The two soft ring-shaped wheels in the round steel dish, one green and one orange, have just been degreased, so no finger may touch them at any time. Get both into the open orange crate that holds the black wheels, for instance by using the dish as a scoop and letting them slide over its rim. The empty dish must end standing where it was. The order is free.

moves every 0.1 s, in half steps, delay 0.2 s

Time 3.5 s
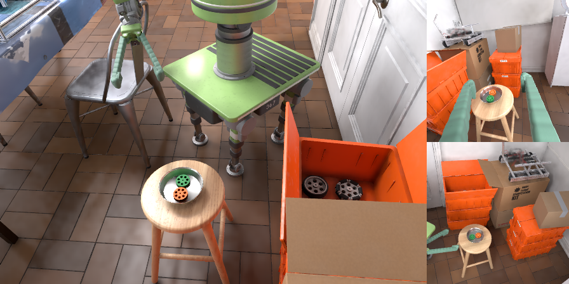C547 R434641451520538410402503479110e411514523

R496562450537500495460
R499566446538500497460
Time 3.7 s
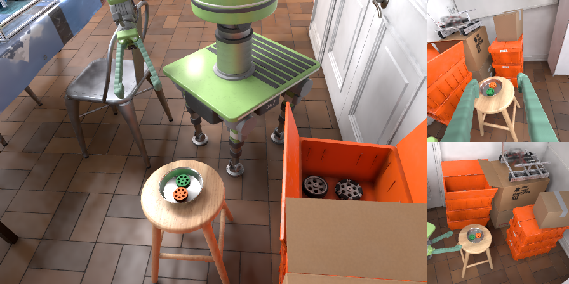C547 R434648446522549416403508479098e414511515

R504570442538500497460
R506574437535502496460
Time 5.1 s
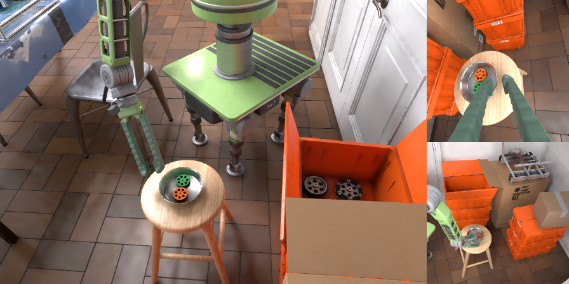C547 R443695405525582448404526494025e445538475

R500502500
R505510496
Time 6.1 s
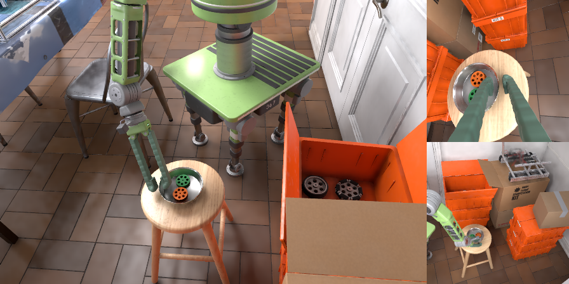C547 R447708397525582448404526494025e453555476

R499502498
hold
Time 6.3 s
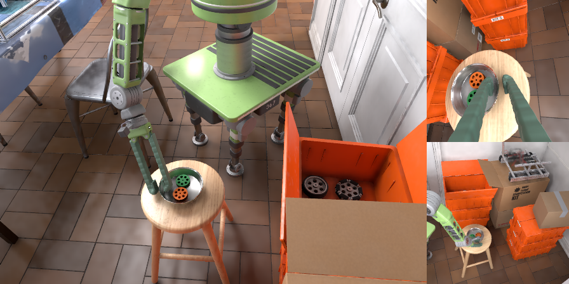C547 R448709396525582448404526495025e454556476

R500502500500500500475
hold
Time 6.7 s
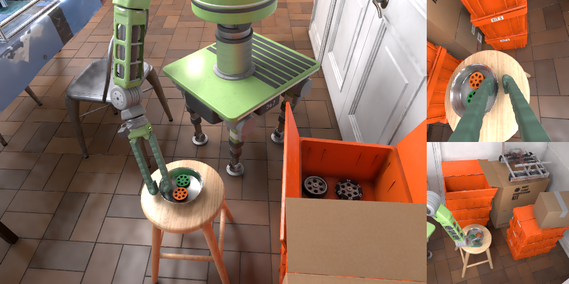C547 R448709396525582448404526495024e454557476

hold
hold
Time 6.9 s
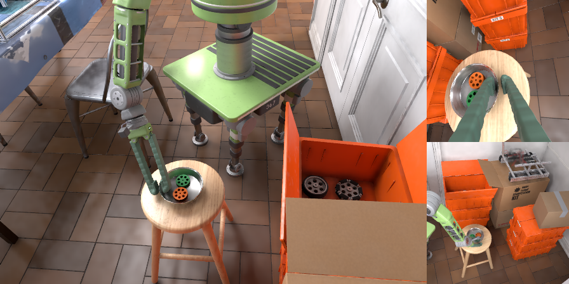C547 R448709396525582448404526495009e454556476

hold
hold
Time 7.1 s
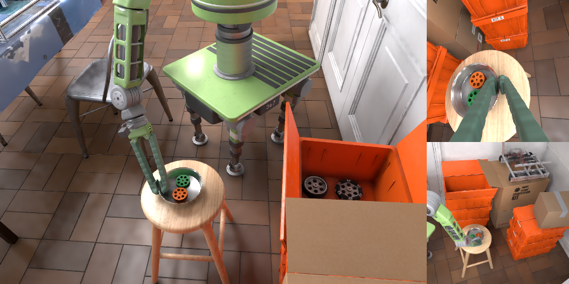C547 R448709396525582448404526494005e454556476

R497498499
R499492498
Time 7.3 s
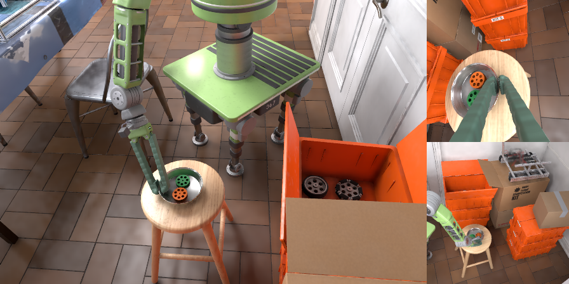C547 R448709396525581448404526494004e454556476

R499484498
R503468497
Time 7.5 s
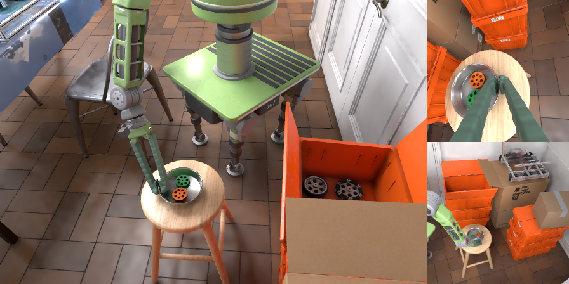C547 R448708396525582448404526494004e454556476

R508456492
R514450492501498497500
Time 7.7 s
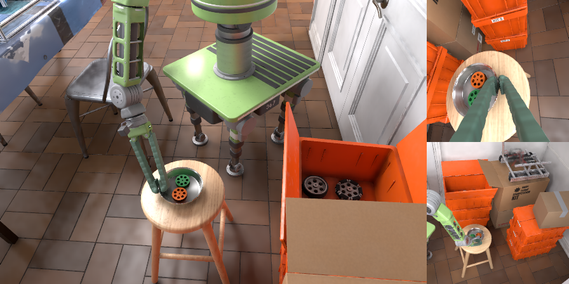C547 R448706396524582447403525495005e453552474

R514450492501496497500
R510462494501496497500
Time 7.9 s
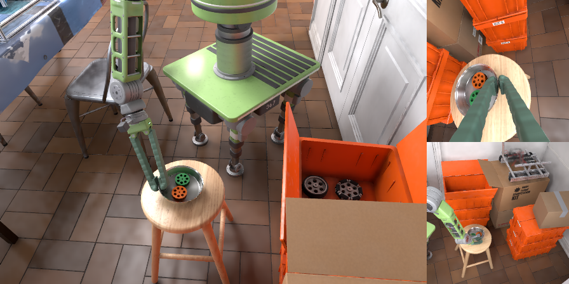C547 R449700395524582448403525494005e453546472

R507478497
R504490498
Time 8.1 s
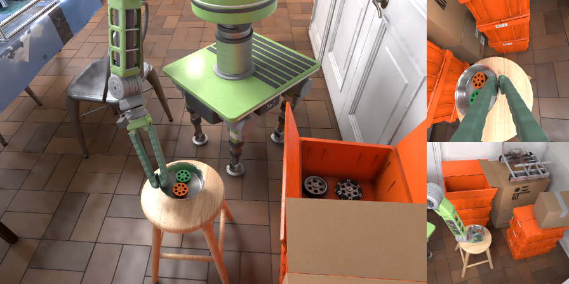C547 R450696394525582449403525493005e453541470

hold
R500498500498500496500
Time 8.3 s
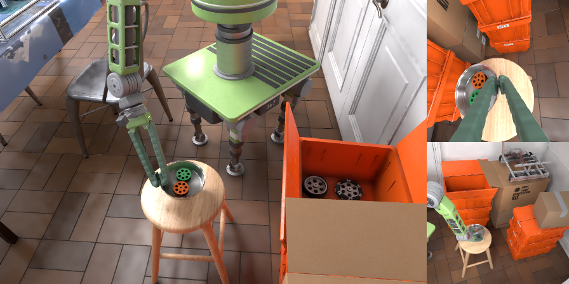C547 R451695394525582449404525493005e453540470

hold
hold
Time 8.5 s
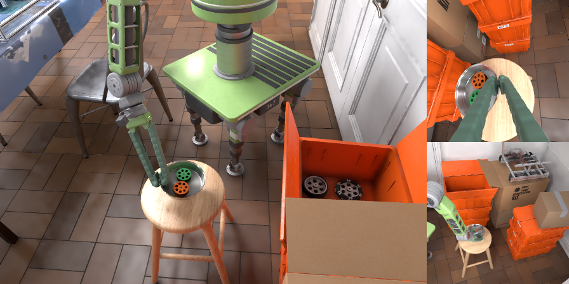C547 R451695394526582448404526493005e453540470

R504486498
R511470495501496497500
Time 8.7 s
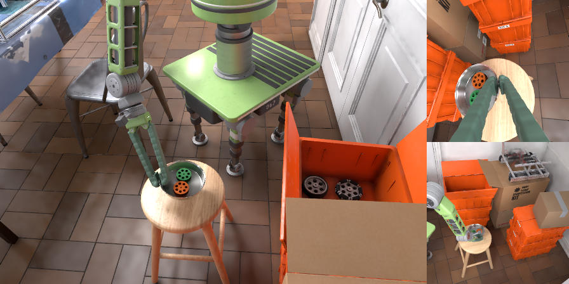C547 R451695394526581448404526493005e453540470

R523446488501494497500
R535426481501492497500
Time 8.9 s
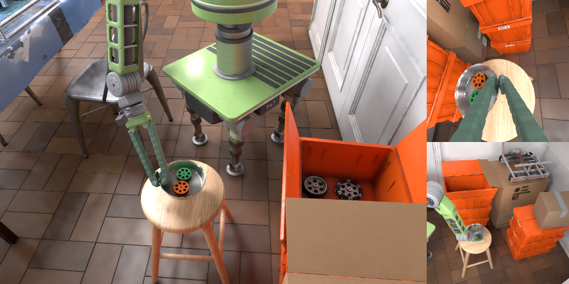C547 R452692393527581448404527492005e453537469

R545414479501492497500
R552410478501490497500
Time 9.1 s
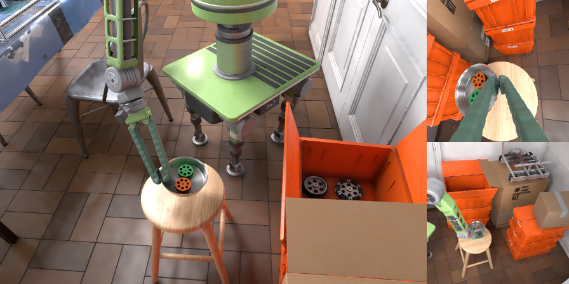C547 R455684391528581449404526489005e454529467

R557410476501490497500
R559412475501490497500
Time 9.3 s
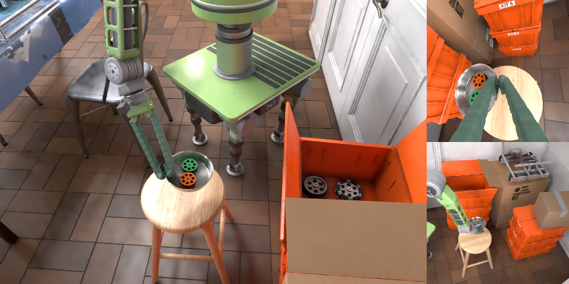C547 R459677389529582450404526487005e456524465

R563414474501488497500
R565416475500488496500
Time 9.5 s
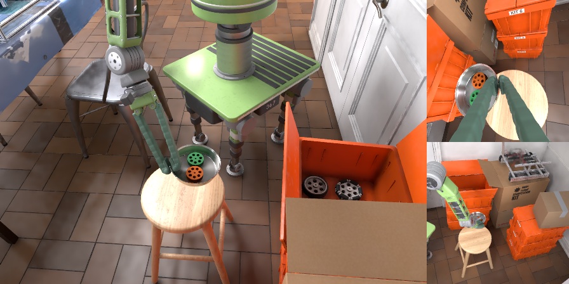C547 R467665386531582452405526483005e461510462

R570420475498490496500
R572424475498490496500
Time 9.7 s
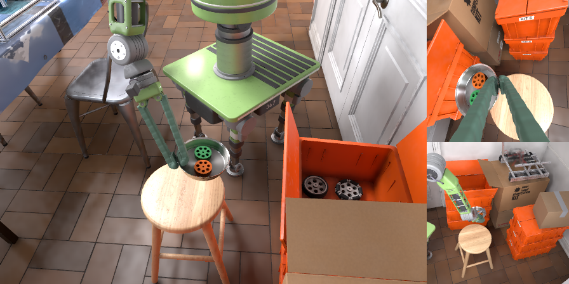C547 R475656383534582453406527479005e466502460

R576428475498488496500
R580434473499488498500
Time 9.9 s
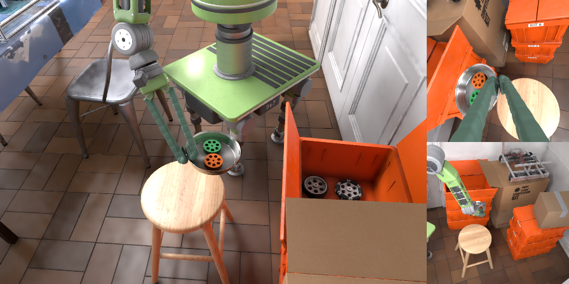C547 R483647380535581454407527476005e471495459

R584440474499488498500
R589446474499488498500
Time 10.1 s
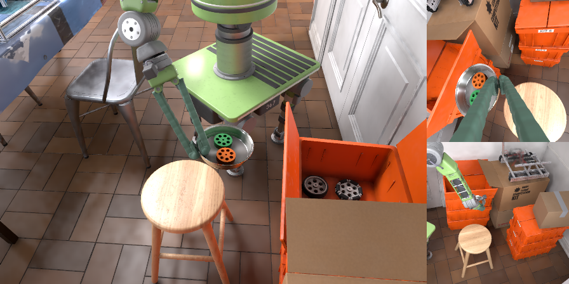C547 R491640377537581455408526471005e477489459

R592454472499488498500
R597464473500486500500
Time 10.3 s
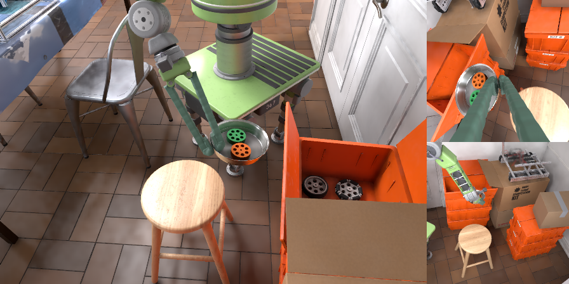C547 R501634374539581457409526467005e483484458

R599476472499486503500
R600490474498488505500
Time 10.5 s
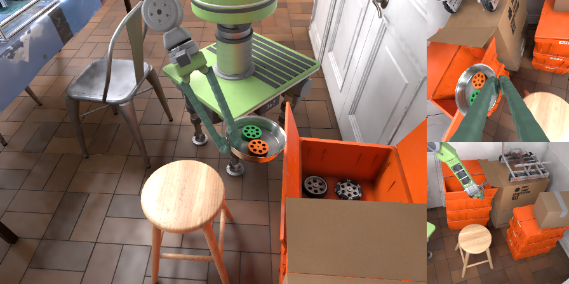C547 R512630371541582459411525462005e490482457

R602502475497488508500
R602510475496486510500
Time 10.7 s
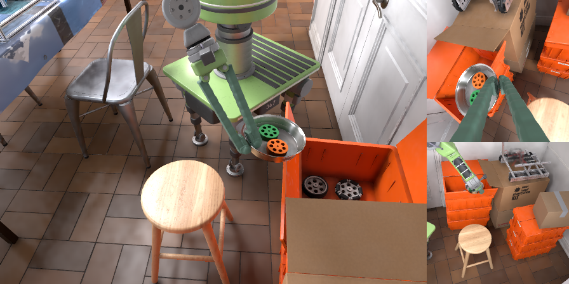C547 R523629368540583460412523458005e497482456

R598522476495484513500
R595530478492484516500
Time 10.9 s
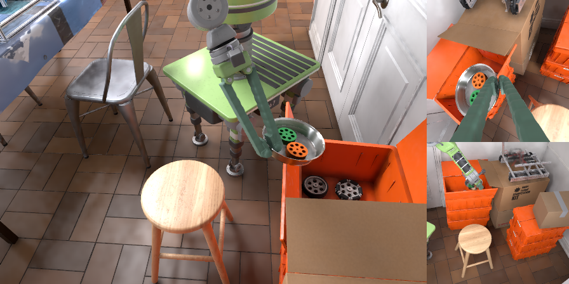C547 R535631365538584461414518453005e506483454

R590542478490484522500
R587550479488484524500
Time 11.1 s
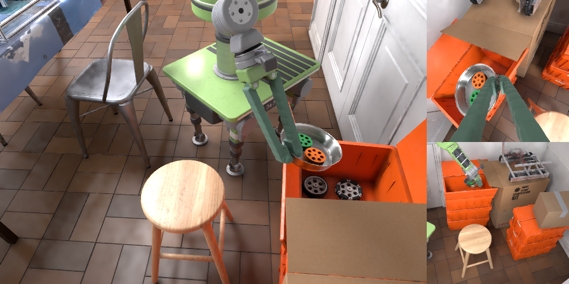C547 R545634363535585461416510447005e515487453

R577554481487484525500
R565556484483484527500
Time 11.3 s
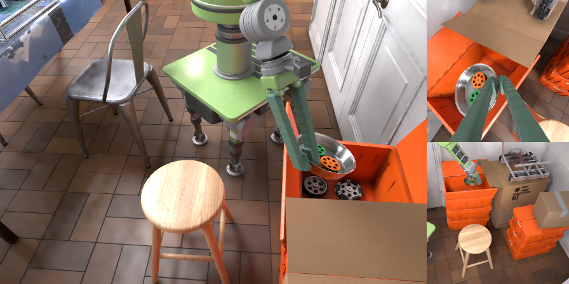C547 R555640360529587460419500442004e524492453

R554556488483484527500
R546556492483486527500
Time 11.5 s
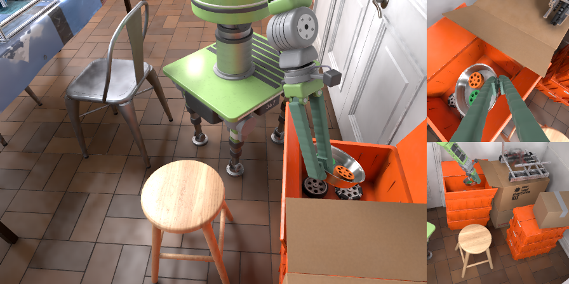C547 R563646359522587456423487437004e532498453

R540554492483486527500
R534554494481484527500
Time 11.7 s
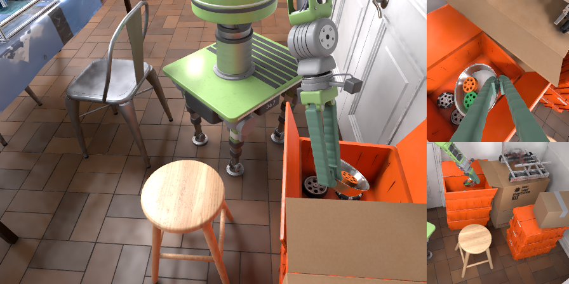C547 R568653358515586451429475434004e540504454

R531552496478484526500
R529550497480484524500
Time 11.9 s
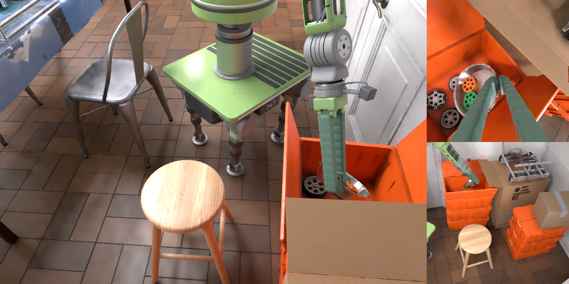C547 R572659357509584446436463432004e546511455

R524548501480484524500
R521546504480484524500
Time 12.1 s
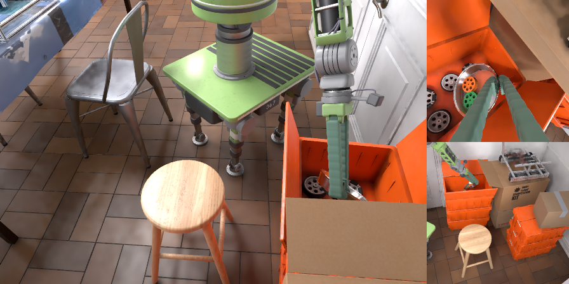C547 R575665357504580440445451432004e551519457

R520544507478484524500
R516542508478484524500
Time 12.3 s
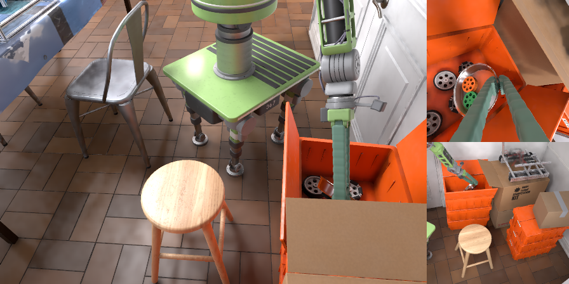C547 R578670357501574433454441434004e555527460

R514538512477484523500
R512532514479484522500
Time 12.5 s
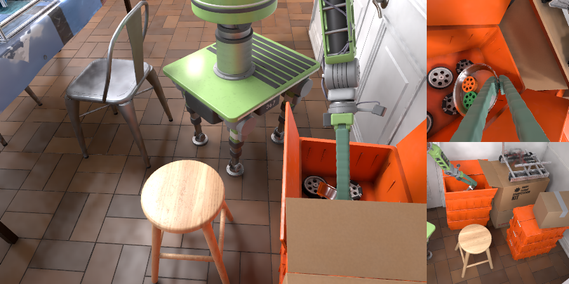C547 R580675358498568427464431437004e559536463

R510526513480484519500
R507518512482486518500
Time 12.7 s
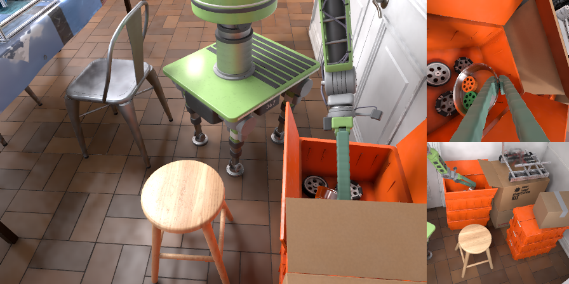C547 R582679360497561421474423441004e561544466

R507514512483486516500
R507510512486488514500
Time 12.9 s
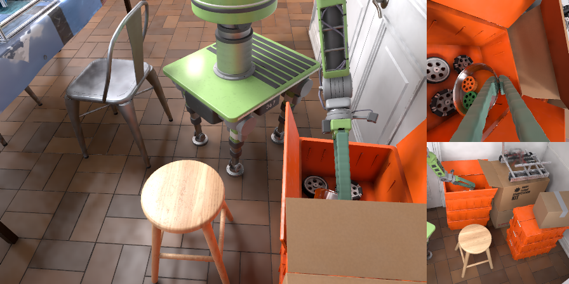C547 R583681361497555416483417446004e562551469

R506508510486490514500
R506506510486490514500
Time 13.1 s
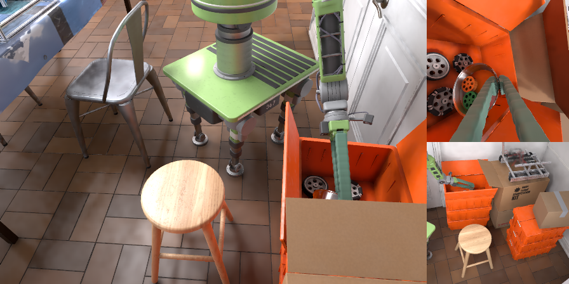C547 R584683362499550413490414450004e562555471

R507504512486488514500
R507502512486488512500
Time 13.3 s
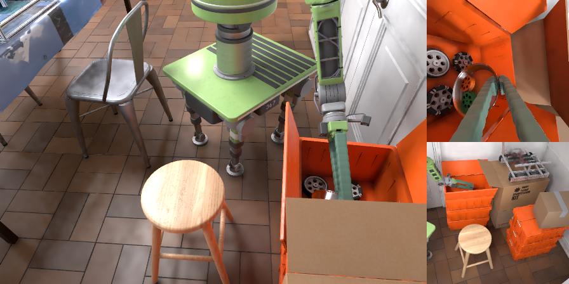C547 R584683363499546411495411454004e562557472

R507500512486488512500
R505500513486490512500
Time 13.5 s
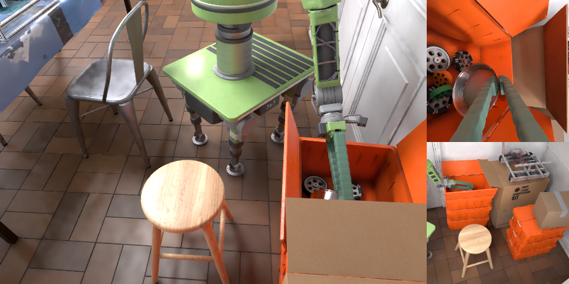C547 R585684364501540408503408460004e561563475

R503500507489492511500
R502500506494496507500
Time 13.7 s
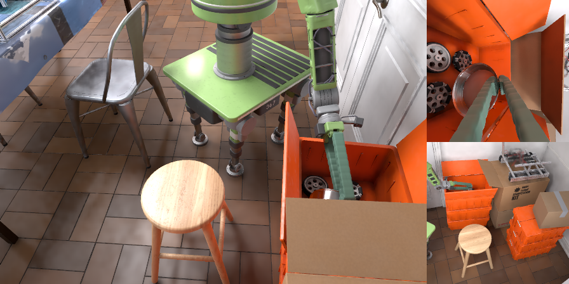C547 R586684366503535406509407465004e561567478

hold
hold
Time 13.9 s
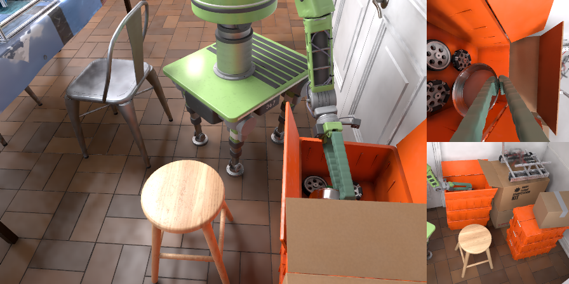C547 R586684366504533406512406468004e560569479

hold
hold
R499488498502500499500
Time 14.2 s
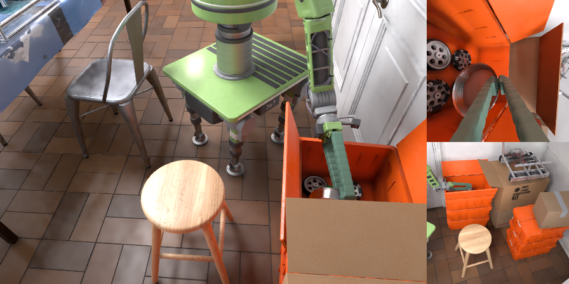C547 R586684366504533406512406467004e560569479

R498472496505504496500
R496448491511510491500
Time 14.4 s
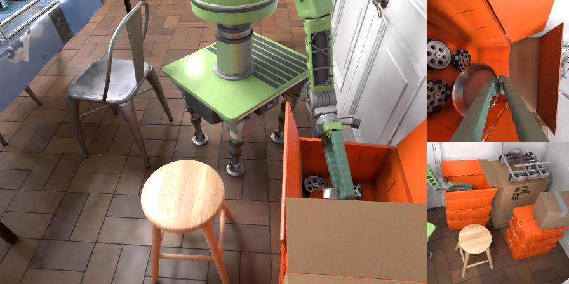C547 R586683366504534406512406467004e561568478

R491428489516516487500
R481414486521520483500
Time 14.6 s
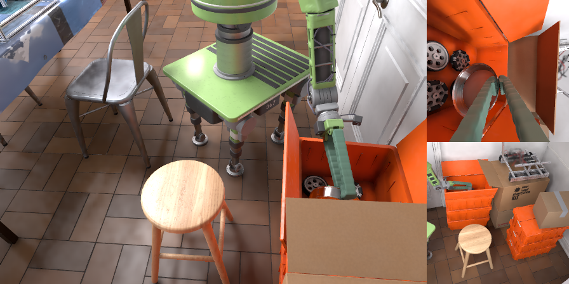C547 R586678366503537407507407463004e563558474

R475408487523522482500
R469406489523524482500
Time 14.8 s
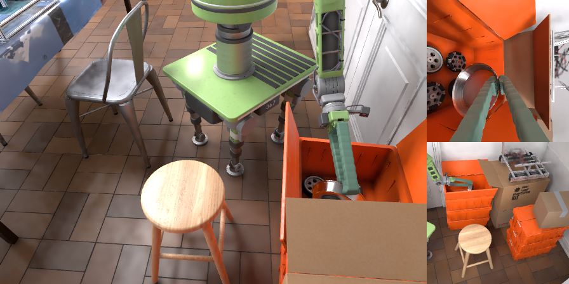C547 R584669364499544410498410456004e565543469

R464408491522524480500
R458410494520522481500
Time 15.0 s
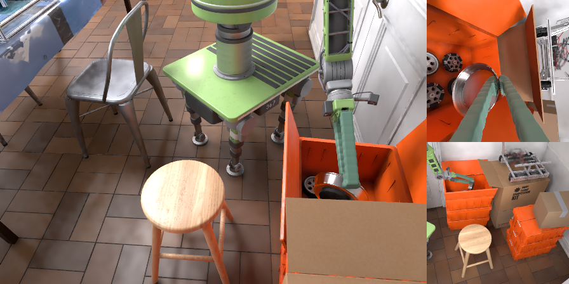C547 R581659363495552415488415449004e565526465

R455412495520522481500
R449416497521522478500
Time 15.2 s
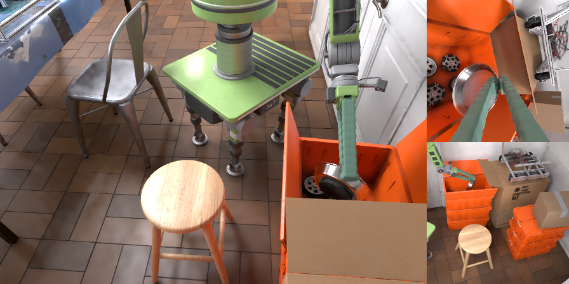C547 R576649362493559420477421443004e563512463

R445420499521522478500
R438424502521522478500
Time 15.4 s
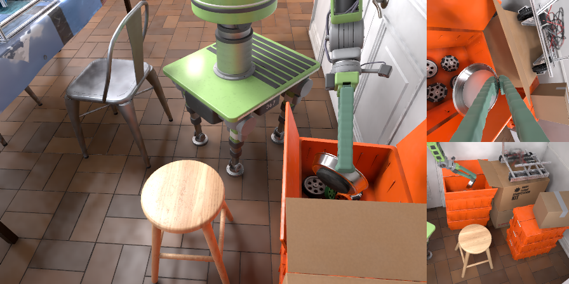C547 R571640362492566425466428440004e558498462

R432428504519522477500
R427436507518522475500
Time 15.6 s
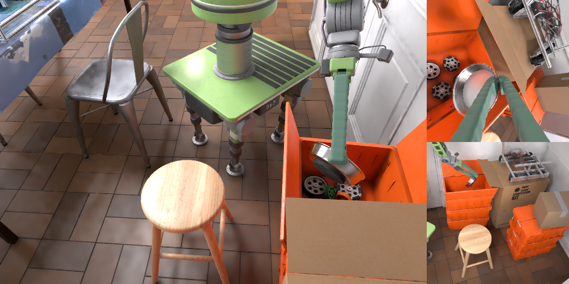C547 R564631362492573432456436437004e552487462

R420444510518522475500
R414454512518520475500
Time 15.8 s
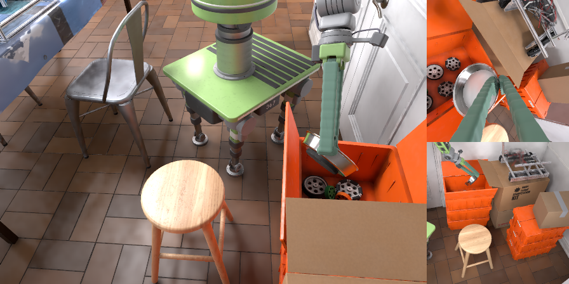C547 R556624363494578437445445437004e544478462

R407464515518520475500
R401478517515522474500
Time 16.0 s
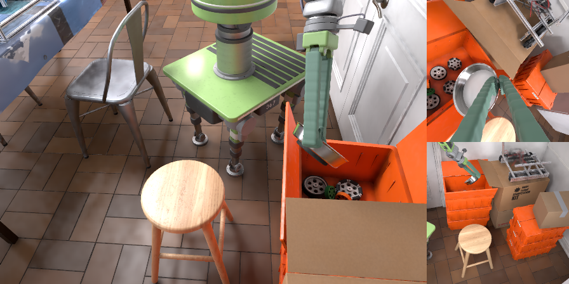C547 R547619364497582443435455438004e535471463

R397492519513520475500
R396508521513520475500
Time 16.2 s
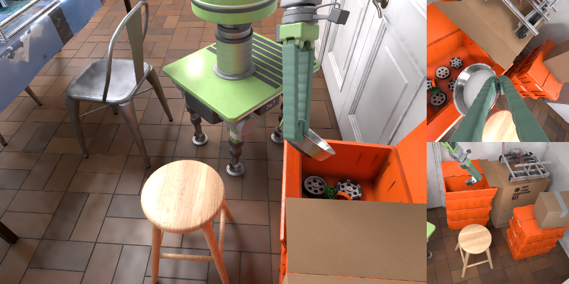C547 R536616365501586448426466442004e526466463

R398520525512520476500
R402534525509518479500
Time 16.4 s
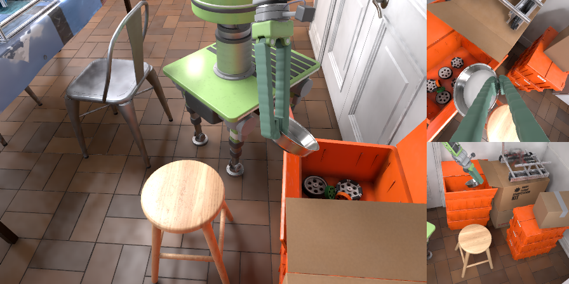C547 R525617368506588453419476446004e516465462

R407544526508516482500
R410552524506516484500
